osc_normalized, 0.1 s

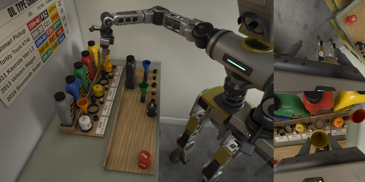R 391 -612 235, 15 -8 -99, -53 -85 -1, 56. L 333 216 354, 0 0 -100, 0 -100 0, 110. Base. Camera 690 278 812, -36 -62 -69, -86 50 0

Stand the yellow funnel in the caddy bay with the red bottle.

[0.014, -0.125, -0.044, 0.000, -0.003, -0.116, 0.06, 0.000, 0.000, 0.000, 0.000, 0.000, 0.000, -1.00, 0.000, 0.000, 0.000]
